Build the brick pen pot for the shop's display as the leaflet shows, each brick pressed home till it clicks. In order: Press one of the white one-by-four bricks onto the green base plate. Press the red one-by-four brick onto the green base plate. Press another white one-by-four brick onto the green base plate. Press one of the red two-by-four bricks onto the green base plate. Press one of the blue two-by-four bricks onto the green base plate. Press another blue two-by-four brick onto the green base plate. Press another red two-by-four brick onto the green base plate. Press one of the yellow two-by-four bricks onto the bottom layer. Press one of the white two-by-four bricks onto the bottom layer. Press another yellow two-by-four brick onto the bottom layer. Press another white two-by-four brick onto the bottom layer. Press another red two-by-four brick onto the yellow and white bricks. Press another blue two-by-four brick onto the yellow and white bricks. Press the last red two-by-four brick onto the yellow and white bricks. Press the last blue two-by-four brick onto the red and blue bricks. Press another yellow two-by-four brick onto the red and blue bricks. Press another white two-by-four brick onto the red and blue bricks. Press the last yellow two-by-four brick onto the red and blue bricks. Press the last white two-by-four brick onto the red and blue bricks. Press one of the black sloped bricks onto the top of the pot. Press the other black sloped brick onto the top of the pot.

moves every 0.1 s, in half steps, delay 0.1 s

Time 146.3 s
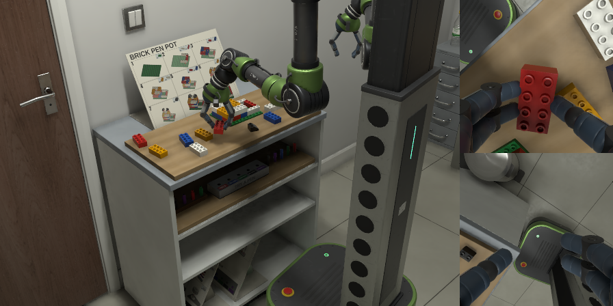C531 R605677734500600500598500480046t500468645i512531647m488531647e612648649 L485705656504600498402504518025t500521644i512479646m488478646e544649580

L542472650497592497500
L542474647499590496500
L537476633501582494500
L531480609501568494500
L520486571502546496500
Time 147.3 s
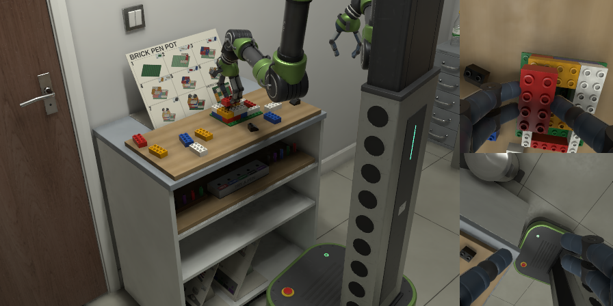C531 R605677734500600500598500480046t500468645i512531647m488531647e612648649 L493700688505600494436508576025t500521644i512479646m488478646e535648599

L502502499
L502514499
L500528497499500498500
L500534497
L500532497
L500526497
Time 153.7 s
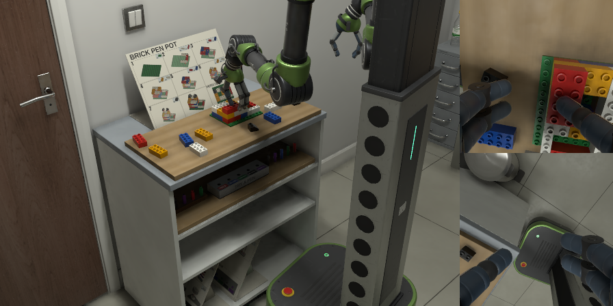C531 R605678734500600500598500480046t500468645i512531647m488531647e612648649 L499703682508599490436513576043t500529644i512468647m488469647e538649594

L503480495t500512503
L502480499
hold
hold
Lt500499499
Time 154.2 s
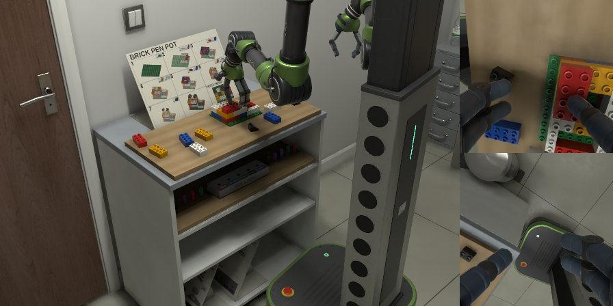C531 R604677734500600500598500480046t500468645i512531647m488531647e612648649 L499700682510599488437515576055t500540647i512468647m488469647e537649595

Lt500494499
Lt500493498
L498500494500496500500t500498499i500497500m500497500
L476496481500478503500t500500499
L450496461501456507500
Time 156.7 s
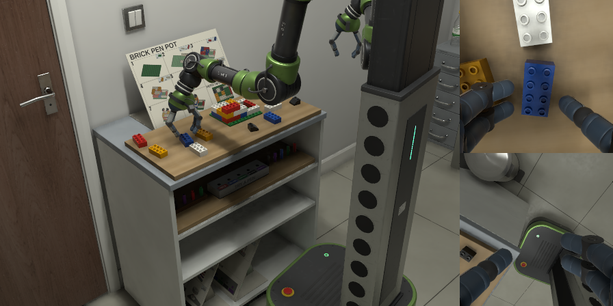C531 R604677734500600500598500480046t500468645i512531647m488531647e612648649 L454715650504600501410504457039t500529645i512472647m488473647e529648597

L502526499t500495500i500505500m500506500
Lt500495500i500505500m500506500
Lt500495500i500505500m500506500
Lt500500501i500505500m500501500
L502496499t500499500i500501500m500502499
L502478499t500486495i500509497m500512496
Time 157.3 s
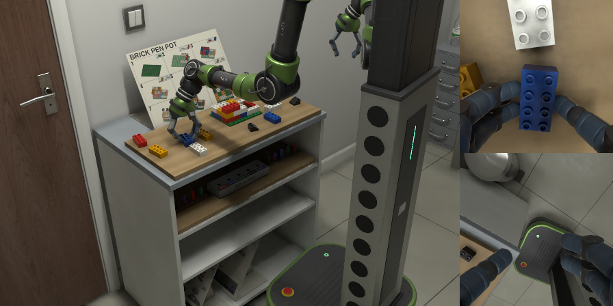C531 R605677734500600500598500480046t500468645i512531647m488531647e612648649 L454718650503600502410504457029t500525646i512478647m488478647e529648597

L500458497t500474488i500518493m500521492
L500458497t500466482i500525489m500527488
Lt500468484i500525489m500527488
Lt500470485i500526489m500528488
hold
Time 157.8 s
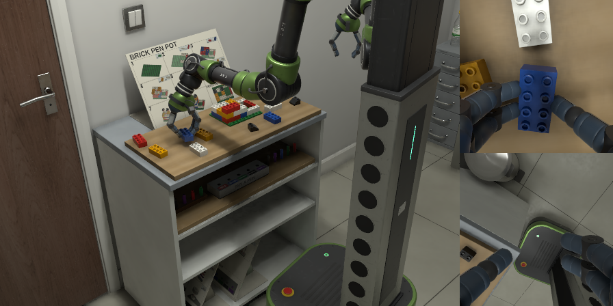C531 R604677734500600500598500480046t500468645i512531647m488531647e612648649 L454713650503600502410503457025t500521644i512479646m488479647e529648596

hold
L513478518500496500500
L528458539502494499500
L550444576502488499500
L568444604500486497500
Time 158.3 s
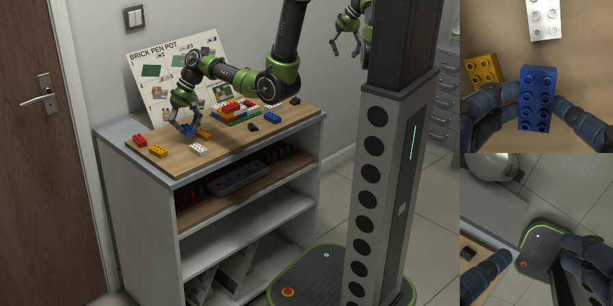C531 R604677734500600500598500480046t500468645i512531647m488531647e612648649 L457708655503600502411504455025t500521644i512479646m488479647e529648598

L582450627502482496500
L590456636502480496500
L592462639502480496500
L591468638501480494500
L581484623501482494500
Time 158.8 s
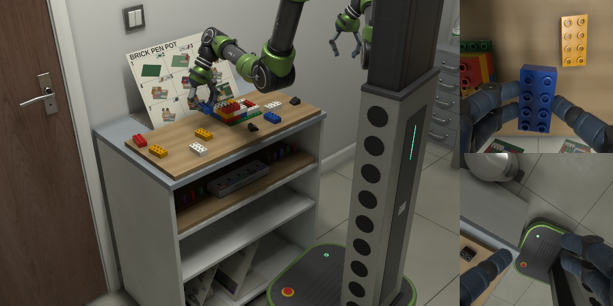C531 R604678734500600500598500480046t500468645i512531647m488531647e612648649 L474700681505600503418506444025t500521644i512479646m488479647e526644613

L567498600502484496500
L545504564
hold
hold
hold
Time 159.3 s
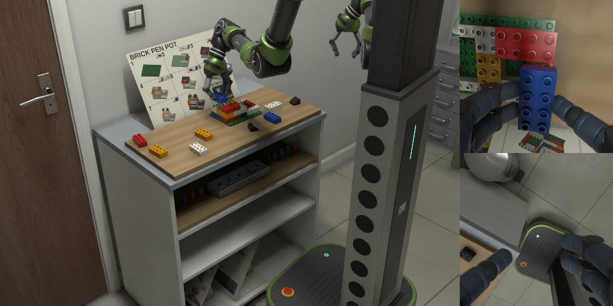C531 R605678734500600500598500480046t500468645i512531647m488531647e612648649 L483700695506600504422507438025t500521644i512479646m488479647e526639623

hold
hold
L500514500
L500528500
L500534497
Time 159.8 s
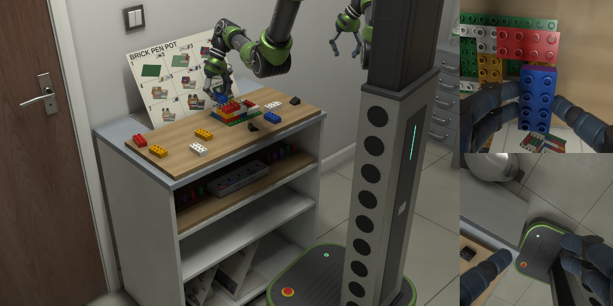C531 R605678734500600500598500480046t500468645i512531647m488531647e612648649 L483701695506600504422508438025t500521644i512479646m488479647e525639624

L502532496
L502524493
L502518496
L502512496
hold
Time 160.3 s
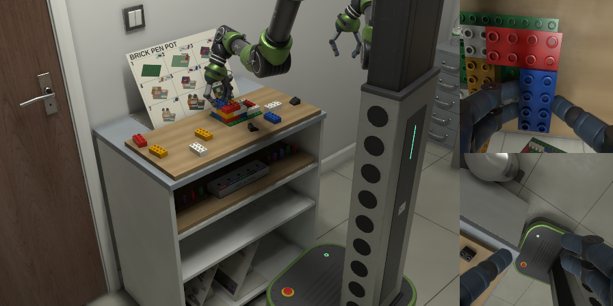C531 R605678734500600500598500480046t500468645i512531647m488531647e612648649 L483706695506600504422508438025t500521644i512479646m488479647e525639624

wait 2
L500496497
L500490497
L500492497t500471486i500527488
L500494500
L502502499
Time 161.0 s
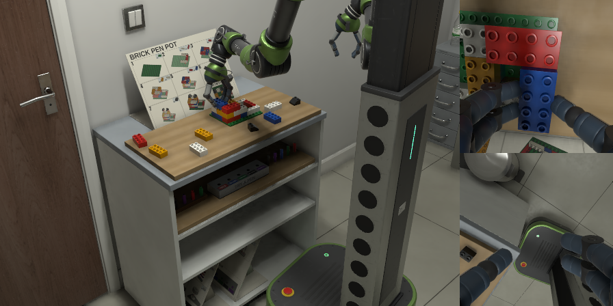C531 R605678734500600500598500480046t500468645i512531647m488531647e612648649 L483706695506600504422508438025t500521644i512479646m488479647e525639623

L502506499
L500506497
hold
hold
hold
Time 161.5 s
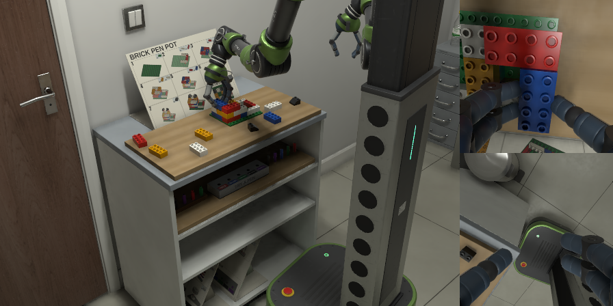C531 R605678734500600500598500480046t500468645i512531647m488531647e612648649 L483706695506600504422508438025t500521644i512479646m488479647e525639624

L500496497
L500492497
L500492497498500501500
L500494497
L502502499
L502506499
hold
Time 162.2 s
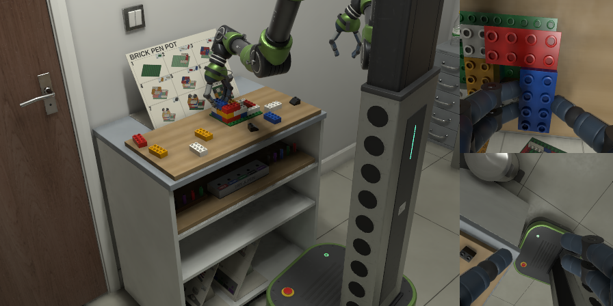C531 R605678734500600500598500480046t500468645i512531647m488531647e612648649 L483706695506600504422507438025t500521644i512479646m488479647e525639624

L500502497
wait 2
L499508496502500499500
L501514494503500497500
L501520492
L500526490502500496500
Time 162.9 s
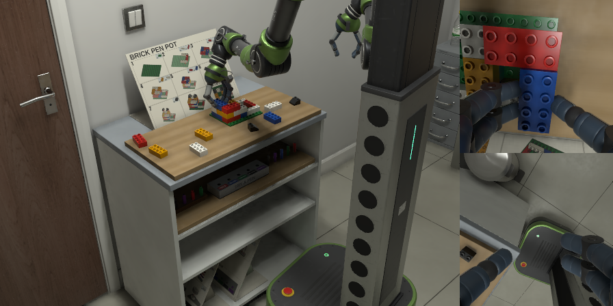C531 R605678734500600500598500480046t500468645i512531647m488531647e612647649 L483707695506600505422508438025t500521644i512479646m488479647e525639623

L501530489
L501532489t500470485i500526490
L501530489
hold
L501526489499500498500
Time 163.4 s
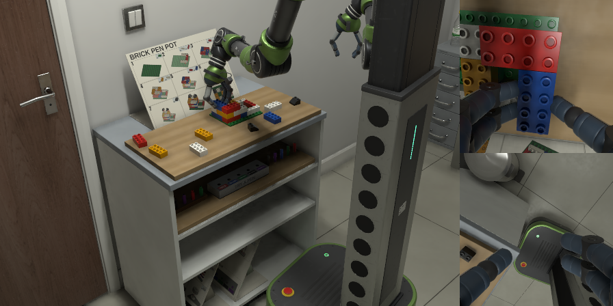C531 R605678734500600500598500480046t500468645i512531647m488531647e612647649 L482708694507600506422510438024t500520643i512478646m488478647e525639623

hold
hold
hold
L502514493497500500500t500485495i500514496m500515496
L503504497t500501500i500501500m500501500
L502498499496500501500t500502500i500499500m500499500
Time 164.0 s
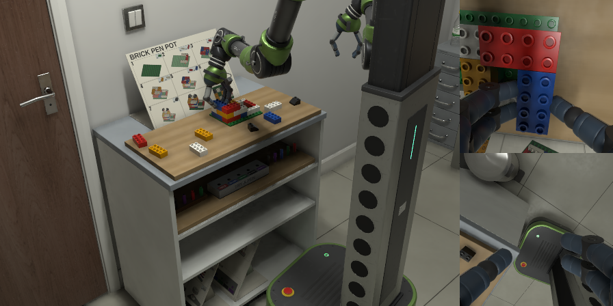C531 R605678734500600500598500480046t500468645i512531647m488531647e612648649 L482708694508600506422510438025t500520643i512477646m488477647e525640623

L503494500495500504500t500502500i500498500m500498500
L503490500t500503500i500497500m500497500
L502484499t500508501i500492500m500491500
L495470494t500514502i500490500m500489500
L479458484498502501500t500511502i500492500m500492500
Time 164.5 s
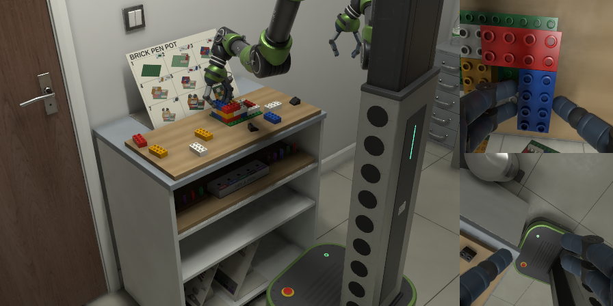C531 R605677734500600500598500480046t500468645i512531647m488531647e612648649 L482707695506600504422507438038t500527644i512471647m488471647e525639623

L440458462498504501500t500506501i500496500
L399470435498506501500
L367486415500508503500
L354498406500510503500t500501500
L349506402500510503500
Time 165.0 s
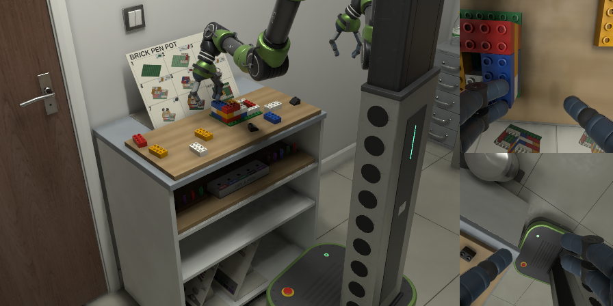C531 R605678734500600500598500480046t500468645i512531647m488531647e612648649 L467701685506600503420506441052t500535645i512466647m488466647e521641618

L347508401500510503500
L347510401500510503500
L349510402498510504500
L349512402498510504500
L351512405498510504500
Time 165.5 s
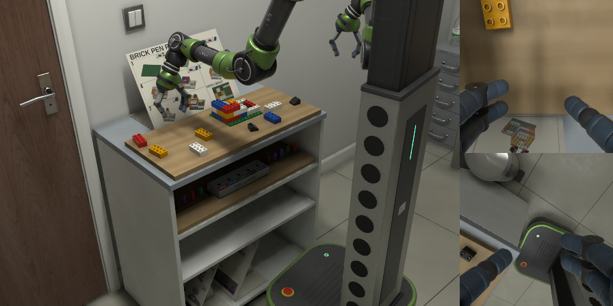C531 R605677734500600500598500480046t500468645i512531647m488531647e612648649 L440702668505600503416506446053t500536645i512466647m488466647e512640614

L366510414500510503500
L389508429500508503500
L426504452
hold
L485498489
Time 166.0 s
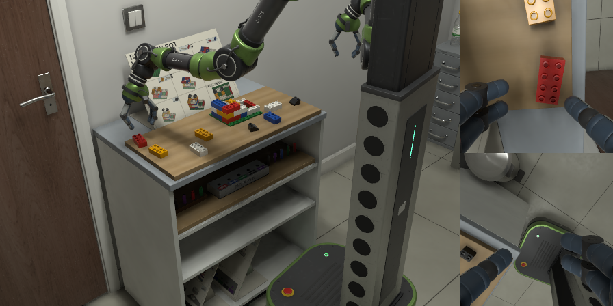C531 R604677734500600500598500480046t500468645i512531647m488531647e612648649 L414705652504600502413505451053t500536645i512466647m488466647e498634612

L499498496500500503500
hold
hold
L502532499t500496500i500504500m500505500
L502564499t500495500i500505500
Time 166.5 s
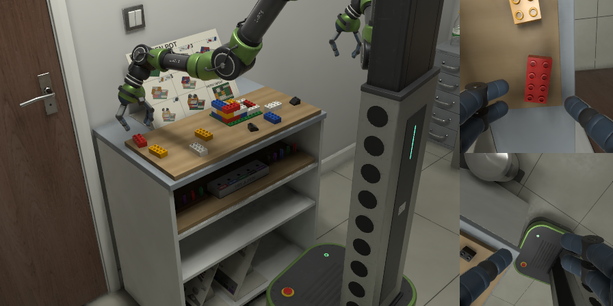C531 R604677734500600500598500480046t500468645i512531647m488531647e612648649 L413705651503600502413504451053t500536645i512466647m488466647e498634612

L502582499i500505500m500505500
L503574500t500495500i500505500m500506500
L503548500t500495500i500505500m500506500
Lt500495500i500505500m500506500
L502508499t500495500i500505500m500506500
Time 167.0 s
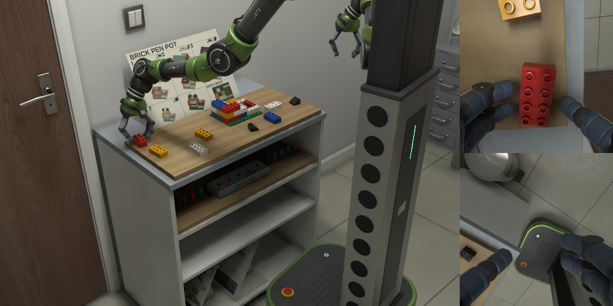C531 R604677734500600500598500480046t500468645i512531647m488531647e612648649 L413718651503600502413504451038t500528645i512473647m488474647e495631615

Lt500495500i500505500m500506500
Lt500495500i500505500m500506500
L502494499t500498500i500505500m500501500
L502476499i500501500m500502499
L502458499t500487495i500509497m500512496
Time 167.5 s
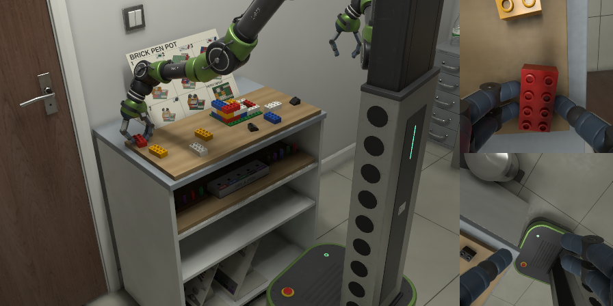C531 R604677734500600500598500480046t500468645i512531647m488531647e612648649 L413718651503600502413504451029t500524646i512478647m488478647e495631615

L502458499t500475489i500518493m500521492
L502470499t500467483i500525489m500527488
Lt500469484
Lt500470485i500525489m500528488
Lt500471486i500526489
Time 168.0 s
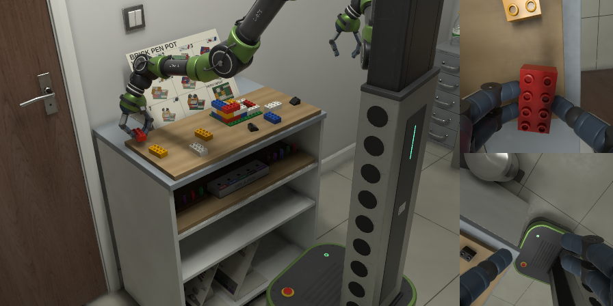C531 R604677734500600500598500480046t500468645i512531647m488531647e612648649 L413712651503600502413504451025t500521644i512479646m488479647e497633613

hold
L506496501500502500500
L520480512500510500500
L544462528500522500500
L578454553498540501500
L608458574498556501500
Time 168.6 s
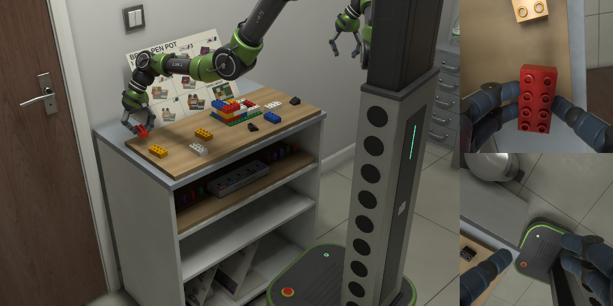C531 R604677734500600500598500480046t500468645i512531647m488531647e612648649 L418708655503600501408503460025t500521644i512479646m488479647e502636612

L628466589497566500500
L638472594499572498500
L640474597499574498500
L640476597497574497500
L640478597497574497500
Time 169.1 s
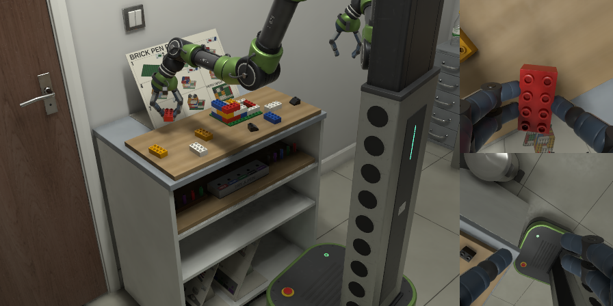C531 R605677734500600500598500480046t500468645i512531647m488531647e612648649 L444703673503600498400503506025t500521644i512479646m488479647e518643610

L640478597499574496500
L640478597499574496500
L641478598499572496500
L641482598499572496500
L639488595499572493500
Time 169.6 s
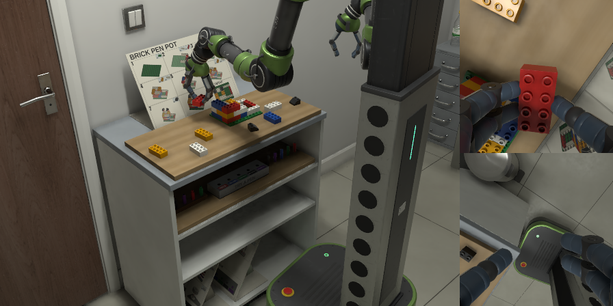C531 R605678734500600500598500480046t500468645i512531647m488531647e612648649 L471699693503600494415506553025t500521644i512479646m488479647e527644611

L622500584501564494500
L600510567501552494500
L566512542502534496500
L535508523500518497500
L514504507
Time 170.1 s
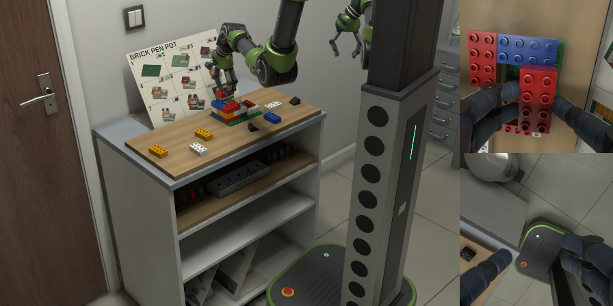C531 R605678734500600500598500480046t500468645i512531647m488531647e612648649 L489700706503600492437508577025t500521644i512479646m488479647e530643615

hold
L502500499502500499500
hold
L500500497
L500514497
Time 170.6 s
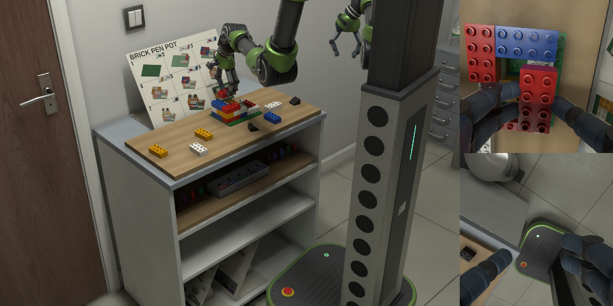C531 R605678734500600500598500480046t500468645i512531647m488531647e612648649 L490700706504600493438508578025t500521644i512479646m488479647e530643615

L502528496502500499500
L502534496
L501532494
L499526496
L499520496
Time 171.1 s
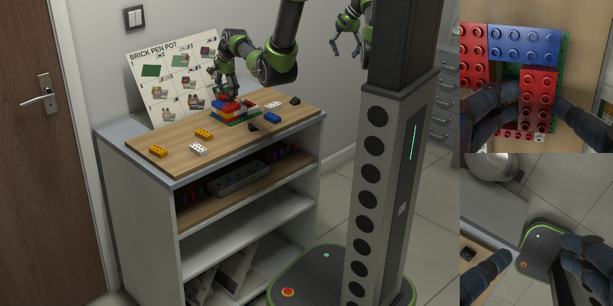C531 R605678734500600500598500480046t500468645i512531647m488531647e612648649 L490706706505600493438508578025t500521644i512479646m488479647e530643615

Lt500472487i500526488
hold
hold
hold
L500510497499500498500
L499516496
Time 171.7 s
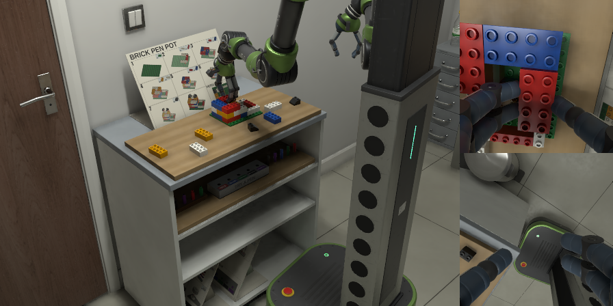C531 R605678734500600500598500480046t500468645i512531647m488531647e612648649 L490707706504600493438508578025t500521644i512479646m488479647e529643615

L499522496497500497500
L501528494496500498500
L499532493496500498500
L499532493t500470485i500525490m500527488
L501530492
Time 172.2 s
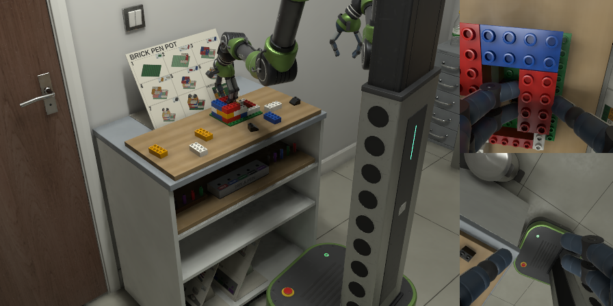C531 R605677734500600500598500480046t500468645i512531647m488531647e612647649 L490708706505600492438509578025t500520643i512478646m488479646e529643617

hold
hold
R471508493500492500500t500496500i500504500m500504500 L502516493t500478491i500520494m500522493
R439518486500484500500 L502506493t500493498i500507499m500508499
R400528477500474500500i500503500m500503500 L503500495500500500500t500501500i500499500m500499500
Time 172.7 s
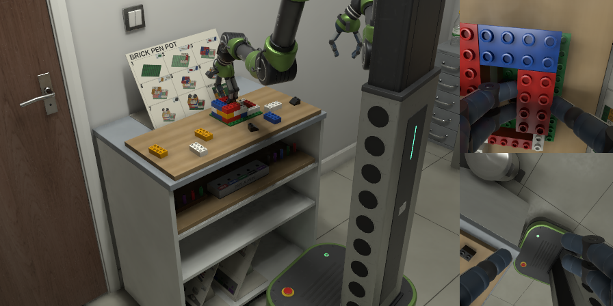C531 R602679733500600500599500484051t500465645i512533647m488533647e613647648 L490708706506600492438510578025t500520643i512477646m488478646e529643617

R375536471502466499500 L503496495501500502500t500502500i500498500m500498500
R360540457502460499500 L503494495503500503500t500503500i500497500m500497500
R359544443502456499500 L502488496t500503500i500496500m500496500
R365546425501456502500 L502470493501498502500t500512501i500491500m500490500
R370546416501456502500 L500452482501492502500t500513502
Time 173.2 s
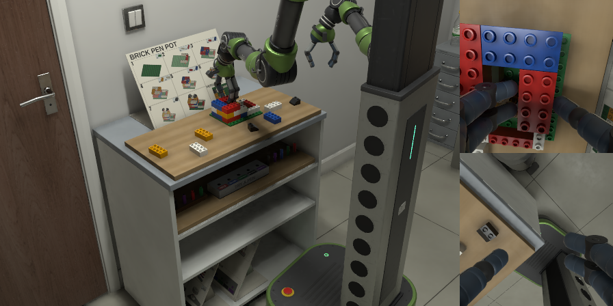C531 R576687725502600500600498509053t500464645i512534647m488534647e622647647 L490707705505600493438509578037t500526643i512472646m488472646e529643615

R375548406501456502500 L494440445500474503500t500509502i500494500
R377548402500456500500 L489436405501452504500i500497500
R380548397500454500500 L484442371499434506500
R381546394500454500500 L483452351499426506500
R382546393498454501500 L482460341499420506500
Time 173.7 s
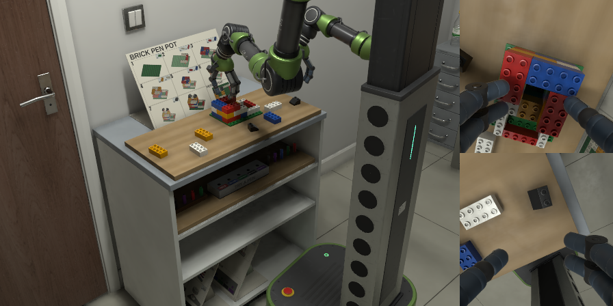C531 R552696707503600502592496538053t500464645i512534647m488534647e629647654 L488695688504600495417506556052t500535645i512466646m488466646e534647602

R385546396498456501500 L479466338499418506500
R395542408498462501500 L479468338499418506500t500501500
R410534426498468501500 L479468338498418507500
R439522452498478501500 L481468336497418505500
L482468338498416504500
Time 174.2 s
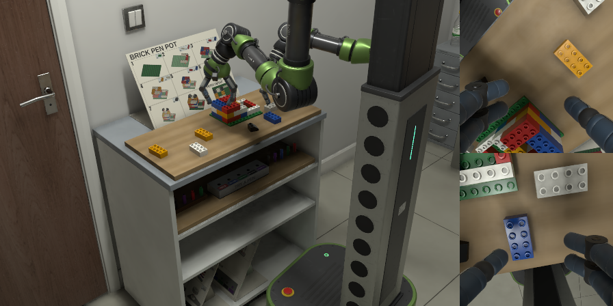C531 R532704690504600502580496560053t500464645i512534647m488534647e623649663 L483689657502600497400503504053t500536645i512466646m488466646e542649584

L482468338498416504500
L482468338499416506500
L482468338499418506500
R502500499 L481468336500418503500
L482468338500418503500
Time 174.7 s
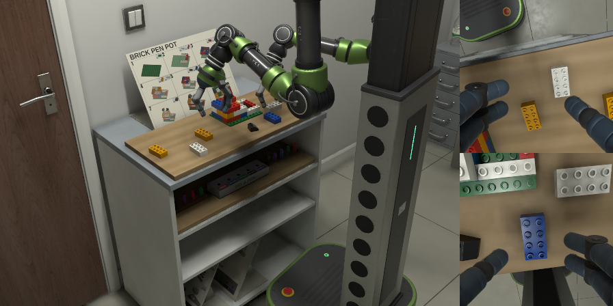C531 R531704689503600502578497562053t500464645i512534647m488534647e622649664 L480683626501600500413501451053t500536645i512466646m488466646e551648574

L482470341500418503500
L485474357500426503500
L487478381498438501500
L493484420498460501500
hold
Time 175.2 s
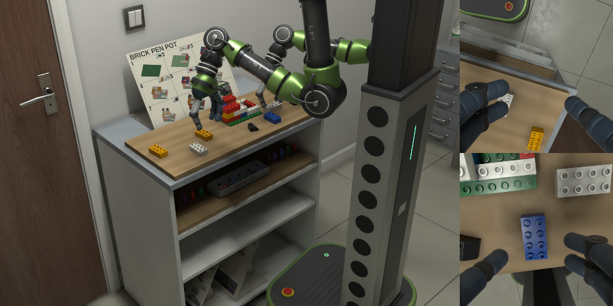C531 R531704689503600502579497562053t500464645i512534647m488534647e622649664 L476678600500600501445501417053t500536645i512466646m488466646e559647575

hold
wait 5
R500500500
L503500500
hold
hold
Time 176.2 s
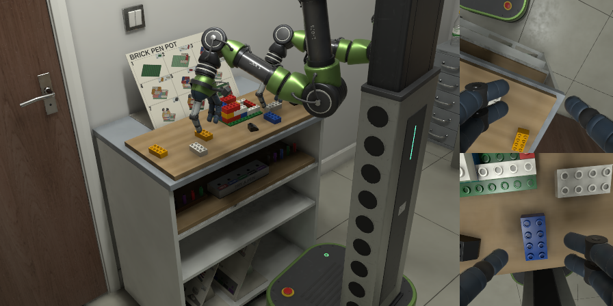C531 R531705689503600502578497562053t500464645i512534647m488534647e622649664 L476677598500600500447500415053t500536645i512466646m488466646e559647575

hold
R500532500t500504500i500496500m500496500
R497562503t500505500i500495500m500495500
R498578501
R500572503t500505500i500495500m500495500
R501548502t500505500i500495500m500495500
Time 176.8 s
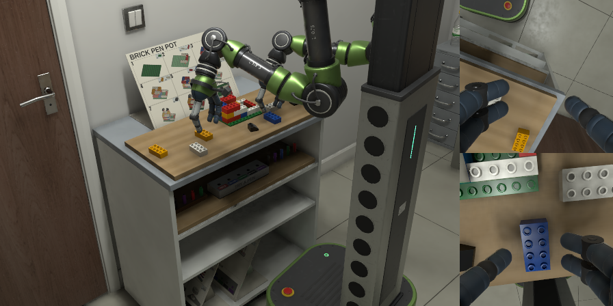C531 R530713689503600502579496562045t500468645i512530647m488530647e620649665 L476678598500600500447500415053t500536645i512466646m488466646e559647575

Rt500505500i500495500m500495500
R502510499501500502500t500505500i500495500m500495500
R502502499t500505500i500495500m500495500
Rt500505500i500495500m500495500
R502494499t500505500i500495500m500495500
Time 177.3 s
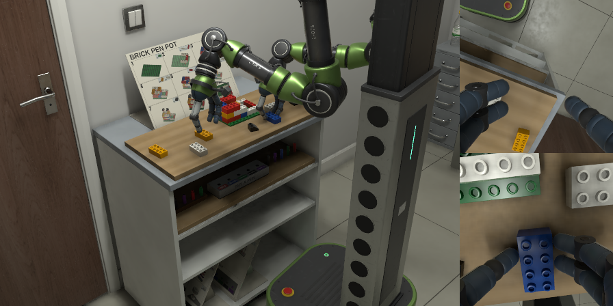C531 R530718690503600502579497562030t500476645i512523647m488523647e620649665 L476678598500600500447500415053t500536645i512466646m488466646e559647575

R502476499t500501500i500499500m500499500
R502458499t500513496i500490497m500490497
R502458499t500525489i500481493m500481493
Rt500532483i500474489m500474489
hold
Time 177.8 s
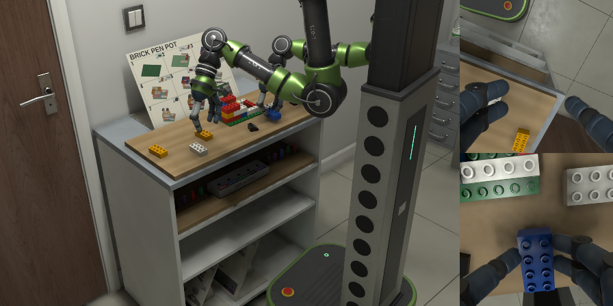C531 R530713690503600502579497562026t500479645i512522647m488522647e621649664 L476678598500600500447500415053t500536645i512466646m488466646e559647575

Ri500473488m500473488
Rt500529485i500472488
hold
R498496501
R487480506
R468462511502500499500
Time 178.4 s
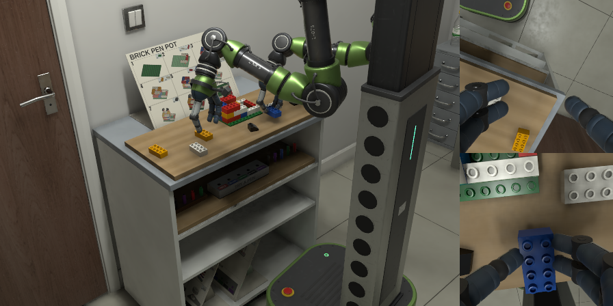C531 R530712690503600502579497562025t500480644i512522647m488522646e620649665 L476678598500600500447500415053t500536645i512466646m488466646e559647575

R435452522
R405452532503500497500
R383458540502498496500
R375462544503498495500
R385468541
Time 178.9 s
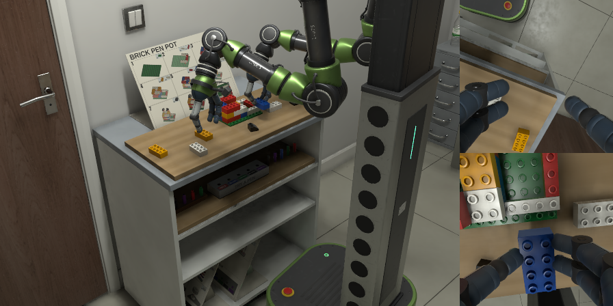C531 R514704695505600503578494562025t500480644i512522647m488522646e603649672 L476677598500600500447500415053t500536645i512466646m488466646e559647575

R405472532503498497500
R439482520
R469488510
hold
hold
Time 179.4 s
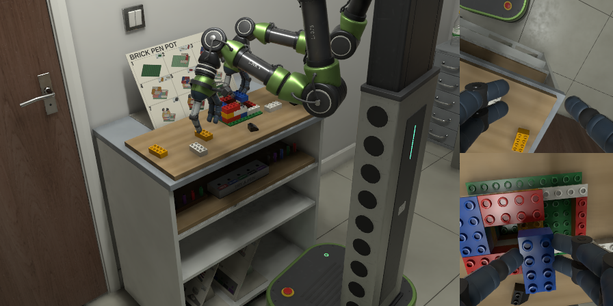C531 R499700700506600505577492563025t500480644i512522647m488522646e590646677 L476678598500600500447500415053t500536645i512466646m488466646e559647575

hold
hold
R500512500
R500526500
R500532500
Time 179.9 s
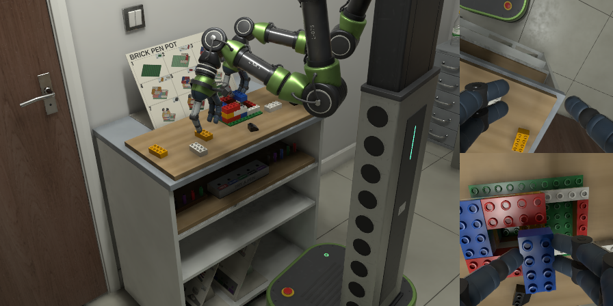C531 R499701700506600505577492563025t500480644i512522647m488522646e589645677 L476678598500600500447500415053t500536645i512466646m488466646e559647575

R498530501t500529486m500472488
R498524501
R500518500
hold
hold
